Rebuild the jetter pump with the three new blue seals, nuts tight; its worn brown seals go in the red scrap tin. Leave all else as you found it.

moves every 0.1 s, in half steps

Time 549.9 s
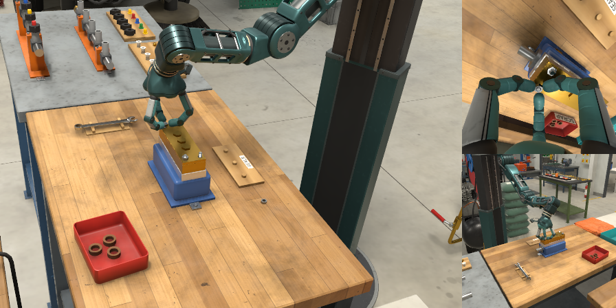C534 R474674533504600496558494419015t500484636i514508636m486508636e537621558

R500500503503382500500
R499500502502382501500
R500500500502382501500
R500500500502390501500
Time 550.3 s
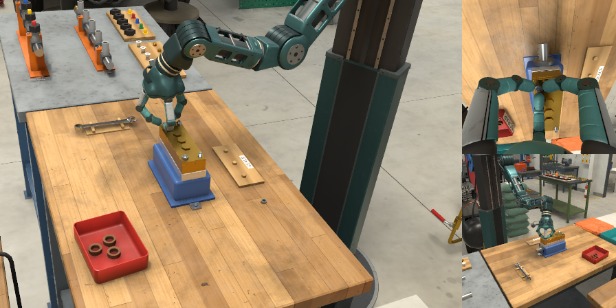C534 R474674534505600502600495494016t500484636i514508636m486508636e544630565

R499500502502432501500
R499500502500476500500
hold
hold
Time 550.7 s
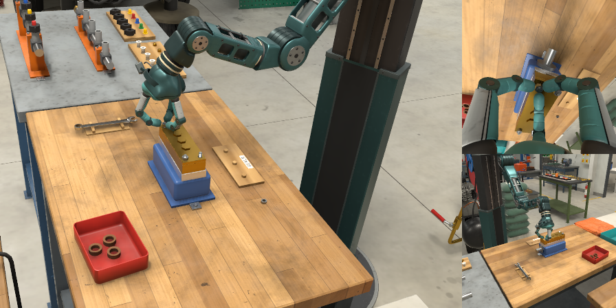C534 R474674534504600504597495524016t500484636i514508636m485508636e545632567

R502502501500502500500t500503500i498499500m502499500
R502502501500508500500t500505500i496498500m504498500
R501500498500530500500
R500500500500558500500t500499500i496498500m504498500
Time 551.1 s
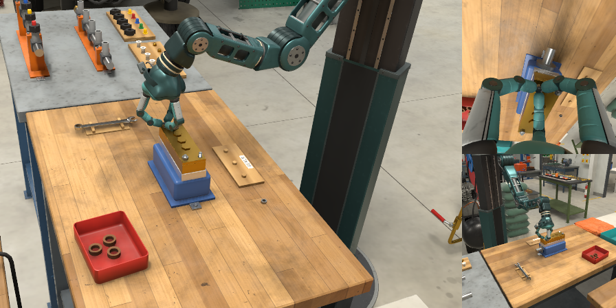C534 R474674534504600504599495514010t500487637i512507636m488507636e545631566

R502500501500588500500t500504497i495497496m505497496
R501500498500608500500t500513490i484491486m516491486
R500502500500616500500t500521482i476486474m525486473
R500500500500618500500t500523480i474485470m527484469
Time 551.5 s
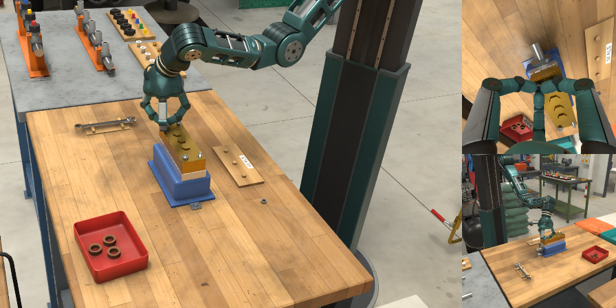C534 R474674534506600499582495443008t500488636i510506635m489506636e540625560

R500502500501618498500
R500500500500618500500
R500500500500620500500
R500500500500610500500
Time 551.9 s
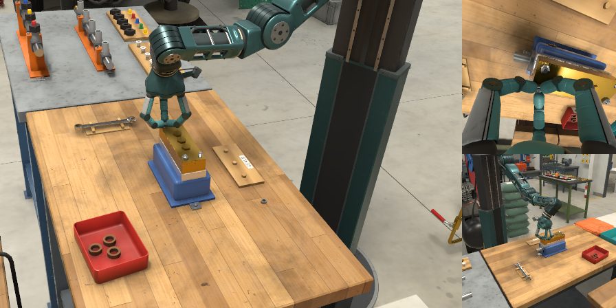C534 R474674534503600495506495400008t500488636i510506635m489506636e529611554

R500500503501568498500
R500500503501524498500
hold
hold
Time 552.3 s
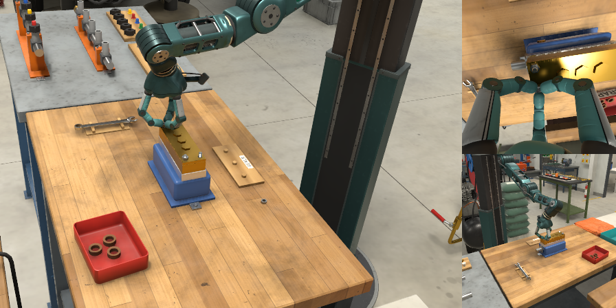C534 R474674534502600495476496403008t500488636i510506635m489506636e524603553

Rt500517485i479488479m522487477
R500500503500492500500t500506496i492495494m509495494
R499500502499468502500t500499500i500500501m500500501
R500500500499440502500t500498500i501501500m499501500
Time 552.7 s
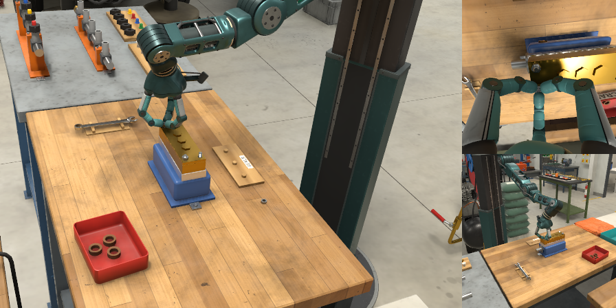C534 R474674534502600495485495401008t500488636i510506636m489506636e526606553

R500502500499412502500t500497500i502501500m498501500
R500504500500390500500t500497500i503501500m497502500
R500502500500382500500i502501500
R500500500502380501500
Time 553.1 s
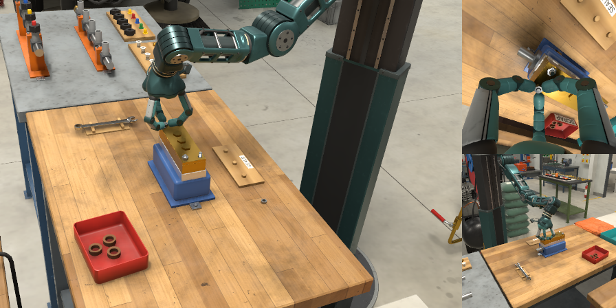C534 R474674534506600497557494418014t500484636i512507636m486508637e536620557

R500500500500382503500
R502500501499382502500i501501500
R500500503500382500500
R499500502500390500500
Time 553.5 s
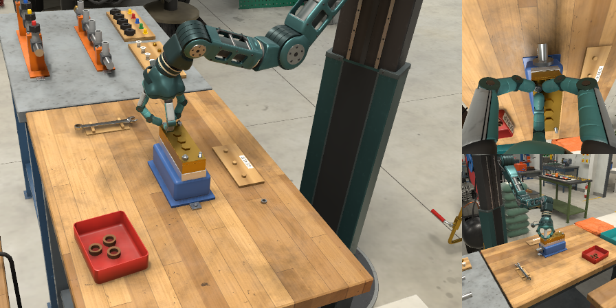C534 R474674534506600503600495494015t500484636i513508636m486508637e544630564

R497500500499432502500
R500500500499476502500
Ri500500501
Rt500500501
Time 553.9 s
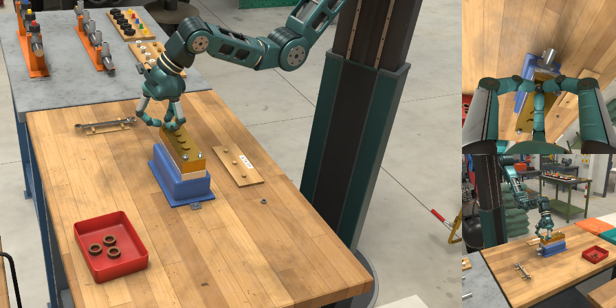C534 R474674534504600504597495524016t500484636i514508636m486508637e545632567

R500500500t500502501i498499501m503498500
Rt500505500i496497500m505497500
R500500500500506500500t500505500i495497500
R500500500500532500500t500500499i499500500m505497500
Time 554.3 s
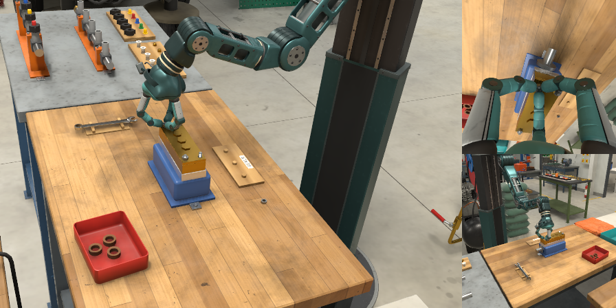C534 R474674534504600503597495522010t500487637i512507637m489506637e545632567

R500502500501560498500t500504497i493496495m506496495
R500502500501588498500t500514489i482490483m518490483
R500500500500608500500t500521482i474485471m525485470
R500500500500616500500t500523480i473484468m527484467
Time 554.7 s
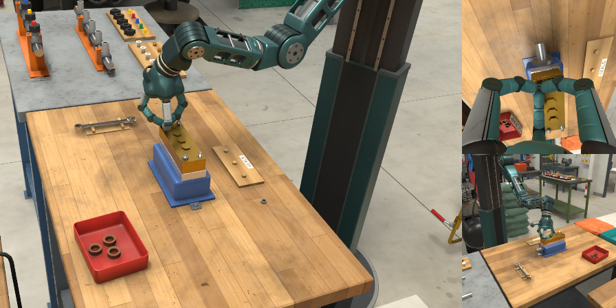C534 R474674534506600500592494462008t500487636i510506636m490506637e542627562

R500500500502618501500
R500502500502618501500t500522479
R500500500500618500500
R500500500500618500500i473484469
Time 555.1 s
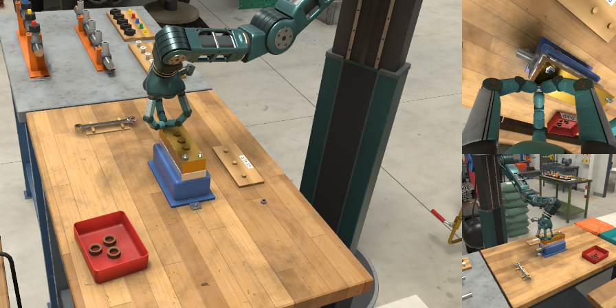C534 R474674534504600496528495404007t500488636i510506636m490506637e532615555

R502500501500610500500
R502500501500568500500
R502500501501524498500
hold
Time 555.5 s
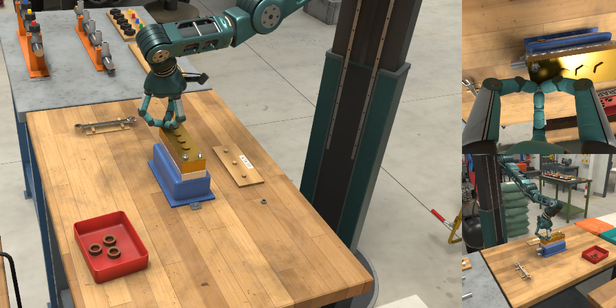C534 R474674534502600495476495403007t500488636i510506636m490506637e524603553

R503500503500500500500
hold
hold
R502500501t500518485i478487478m523487476
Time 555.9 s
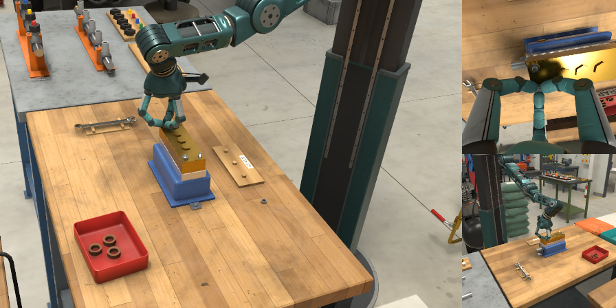C534 R474674534502600495475495403007t500488636i510506636m490506637e524603553

R502500501500496500500t500506496i491495494m509495494
Rt500499500i500500501m500500501
R502500501500492500500t500498500i501501500m499501500
R502502501499470502500t500497500i502501500m498501500
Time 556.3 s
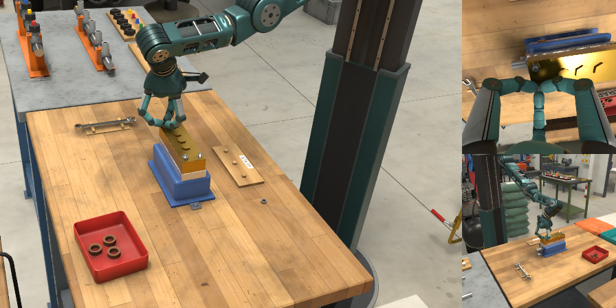C534 R474674534502600495478496403009t500487636i510506637m489506638e524603553

R500502500499442502500t500497500i503502499m498501499
R500502497500414500500t500497500i503502500m497502500
R500502497500392500500m498501499
R500500500499382502500t500499500
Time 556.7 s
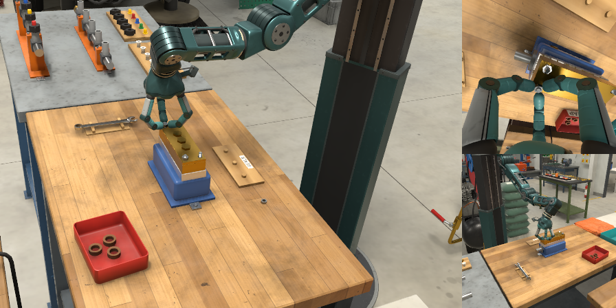C534 R474674533505600496537495407016t500483636i514508636m486508637e533616555

R502500501499382502500
R502500501500382500500t500501500
R500500503502382501500
R500502503500382500500
